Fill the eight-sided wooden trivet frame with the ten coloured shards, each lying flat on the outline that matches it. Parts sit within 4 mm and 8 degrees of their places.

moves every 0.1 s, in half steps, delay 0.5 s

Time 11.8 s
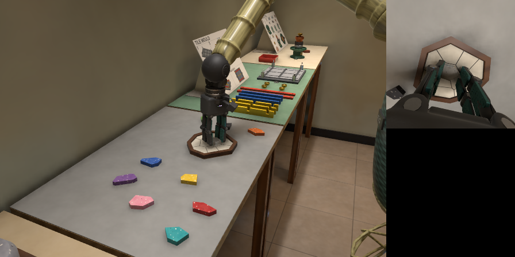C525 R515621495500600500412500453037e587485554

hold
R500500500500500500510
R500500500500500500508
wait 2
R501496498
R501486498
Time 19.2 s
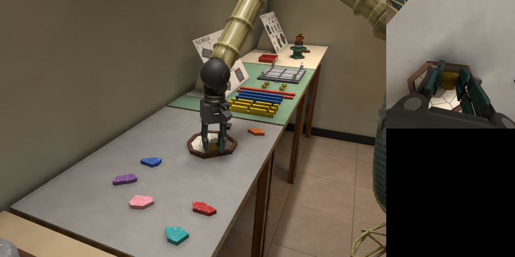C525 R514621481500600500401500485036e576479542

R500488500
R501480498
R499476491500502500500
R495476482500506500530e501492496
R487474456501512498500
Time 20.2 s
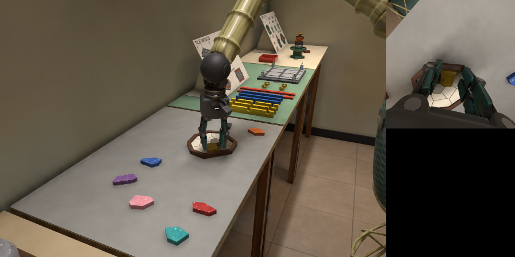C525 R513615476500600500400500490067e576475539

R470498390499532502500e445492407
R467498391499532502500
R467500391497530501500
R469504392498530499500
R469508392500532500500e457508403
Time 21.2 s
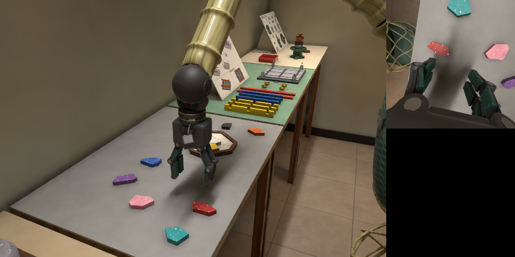C525 R497612421501600501410501544074e549469494

R488520458499514502500
R493516481
R497508495
R499504502498500499500
hold
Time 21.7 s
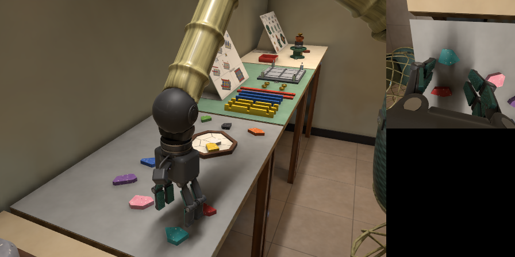C525 R489617392501600500427501568074e539475464

hold
R501506498
R501514498500500500492
R501520498e492512498
R500518500500500500487e492512498
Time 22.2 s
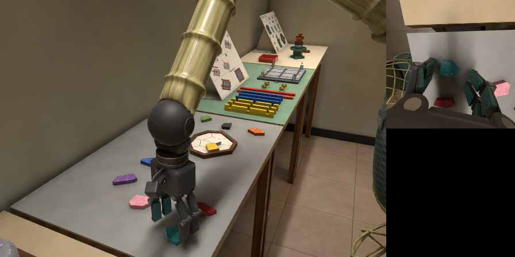C525 R488619389501600500429501570074e538477461

R500512500e495508496
R501506498499498502487e499504497
Re501500498
R500500500500500500500
hold
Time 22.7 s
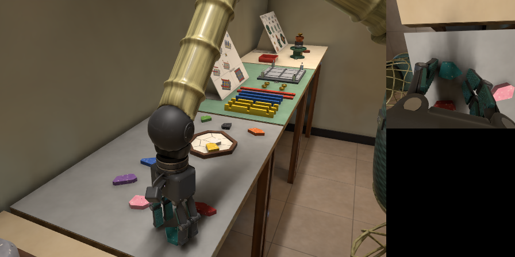C525 R488623389501600500429501570062e537479460

R500498500
R503488505500506500500
R507474517500514500500
R517464545500528500500
R527460575500544500500e539440537
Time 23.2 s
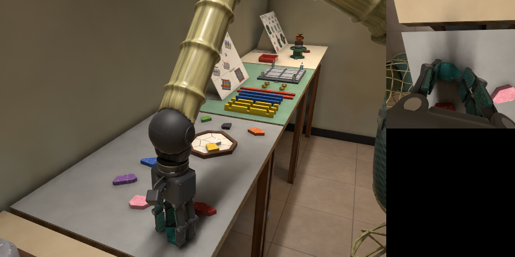C525 R488624389500600500429501570051e536480460

R536464599500558500500e547434544
R542472612501566498500e553434540
R543478616501568498500e554438534
R543482618501570498500e553444531
R543486618500570500500e550450528
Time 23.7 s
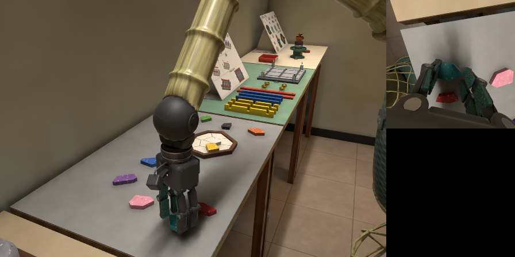C525 R491618396500600500441500581051e540474462

R543490618502570501500e547456525
R543492618503570499500e543462522
R543496618501570498500e539468523
R543500618500570500500e535474523
R543502618502568501500e530478524
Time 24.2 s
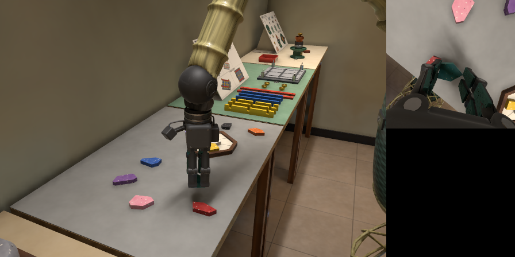C525 R503611430500600499507501600051e557454474

R543506618503568499500
R542510614503568499500
R535516597502558501500
R529520576502546501500
R517520547501528498500
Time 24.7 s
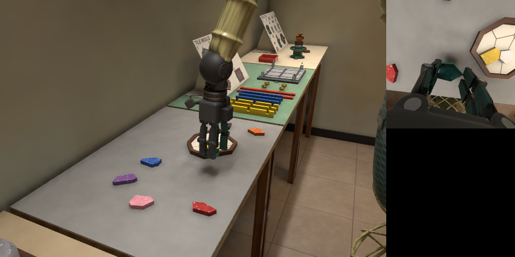C525 R514611460500600499563501578051e566446480

R507518523501514498500
hold
hold
hold
hold
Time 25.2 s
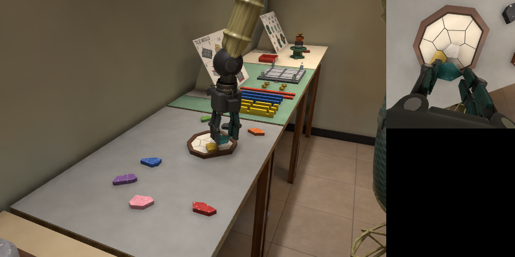C525 R523615486500600500594500535051e570445488

hold
R501504498
R501506496
R499508496
R499508497
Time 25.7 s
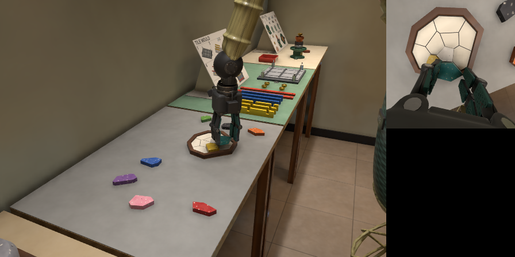C525 R524617488500600500595500531051e568446489

R500508500
R500508500
R501508498
R501506498
R501504498
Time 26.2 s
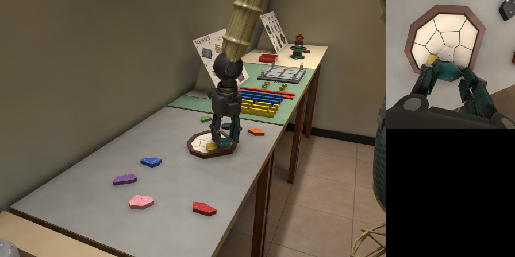C525 R524618487501600500595499531051e567447488

R498502499
hold
hold
hold
hold
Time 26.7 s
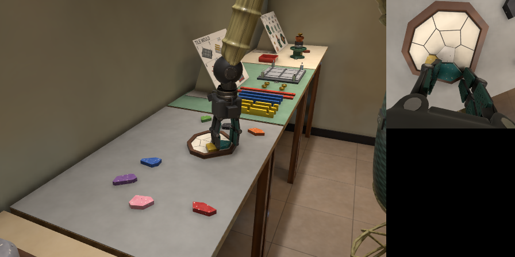C525 R524620487501600500595500532051e565449488

R503500499
R503500499498502499500
R501500498500502500510
R500500500500500500508
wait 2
R500498500
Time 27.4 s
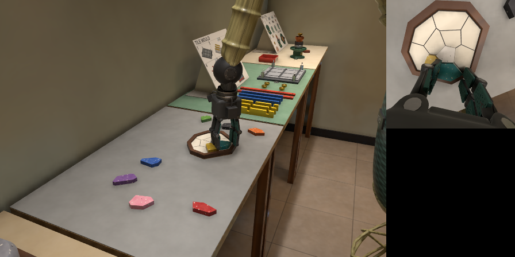C525 R524621487500600500595500531051e565449488

R500488500
R499478497
R499476491500498500500
R497476482500494500493e518486497
R488474457500486500500e512486483
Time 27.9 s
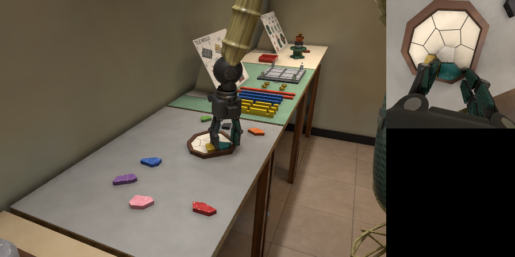C525 R524621487501600499595500531059e565449489

R482474431500480500500e505486464
R476478409500474500500e494490452
R474486397500470500500e489496448
R472492395500468500500e483502448
R473496393500468500500e480508450
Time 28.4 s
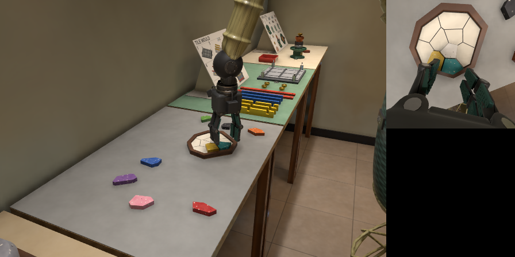C525 R523614482500600499593500536052e570445487

R473498393498468499500e480510452
R473502393498470499500e477514453
R474506395500470500500e473518454
R472510395500468500500e471522453
R472516395498468499500e469528452
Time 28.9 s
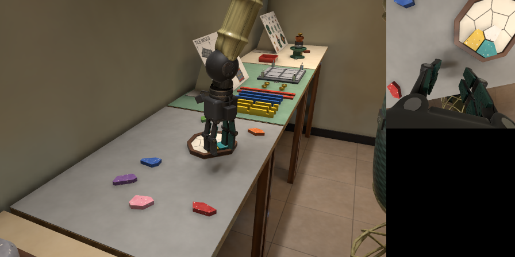C525 R516611458501600500582499558052e567444474

R473520399497470501500e469532452
R479524414497474501500
R483526434497478501500
R489522461500486500500
R495518484500494500500
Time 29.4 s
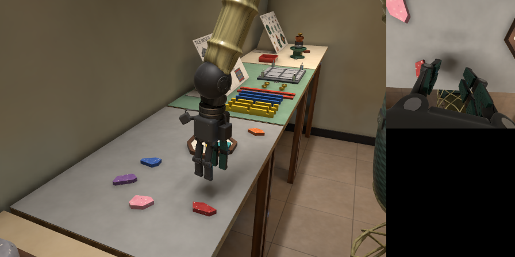C525 R509612429501600501561498579052e560448460

R499508496
hold
R500500500
hold
R500502500
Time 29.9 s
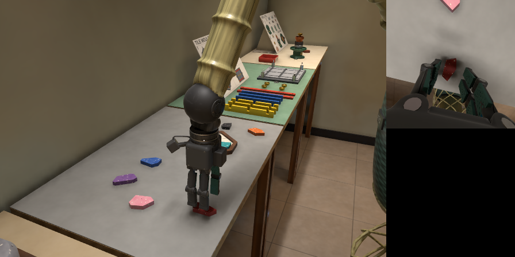C525 R505618410501600501544499590052e553456448

R502508501e494506506
R504516499500498500492e489512509
R503522499
R500520500500500500490
R500512500
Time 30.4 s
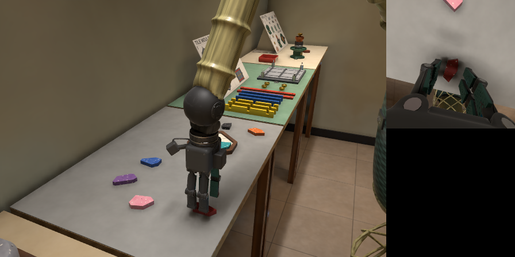C525 R504619410501600500544500590052e552457448

R500506500500500500486
hold
hold
hold
R500498500
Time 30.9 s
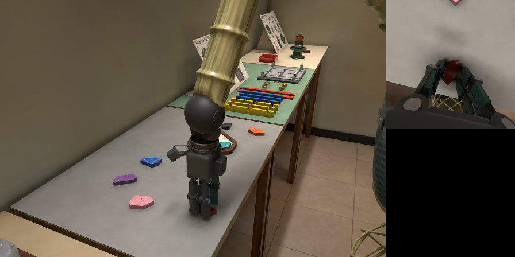C525 R505624410501600500543499590039e550460448

R501488504499494502500
R502476515500484500500
R501464544500468500500
R497458577500454500500
R495462601499440497500e520492645
R496472614501430498500e521506660
R496480620500424500500
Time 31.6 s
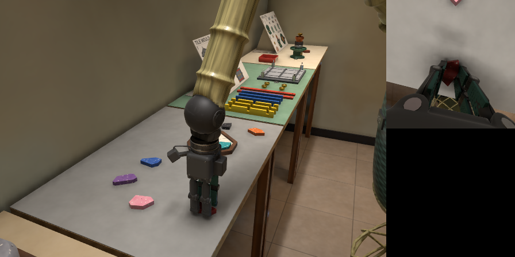C525 R505622411500600500540500592029e550458450

R496486620500424500500
R496490620502426501500
R495494622502426501500e545538638
R493496622502424501500e549546637
R493500622502424501500e551550623
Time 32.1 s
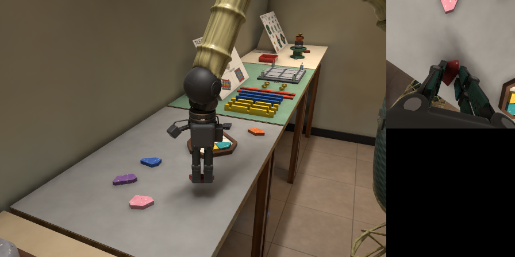C525 R504613435501600499488501599029e557458488

R494506620502424501500e553552611
R495510616503426499500e552554600
R494516601502438501500e542550578
R494522578502450501500
R496520547502468501500
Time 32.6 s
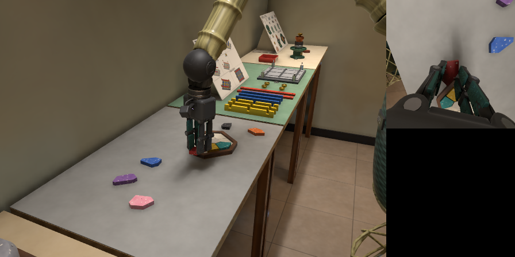C525 R502611466500600499430501571029e567466520

R498516520502484501500
R501510504
hold
R499498497500500500500
hold
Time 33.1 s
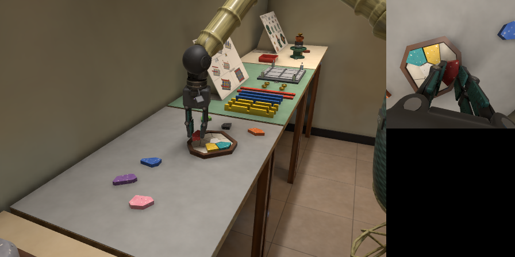C525 R501614496500600500401500517029e580480545

R501500498
R501504498
R501506498
R499506497
hold
R500504500
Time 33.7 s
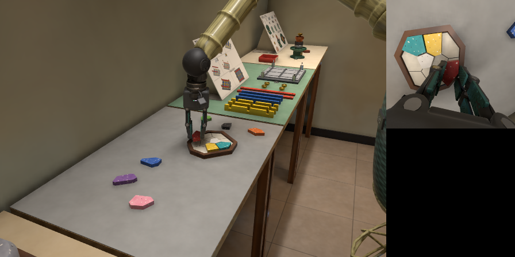C525 R500617498500600501400500510029e580482547

R500506500
R500510500
R500510500
R498508499
R496504499
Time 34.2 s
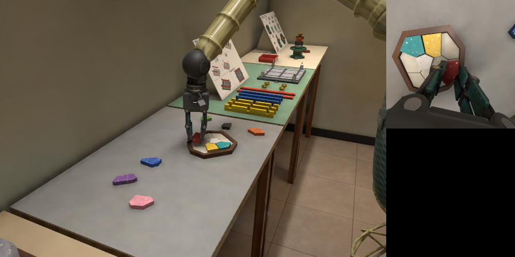C525 R500618498500600500400500510029e579482546

R496504499
hold
hold
hold
R500500500500502500510
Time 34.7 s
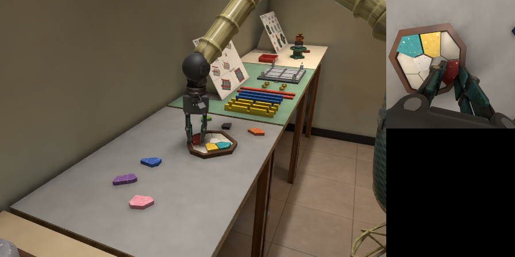C525 R500620498500600501400500510029e578483546

R500500500500502500508
hold
hold
R501494498
R501484498e510498507
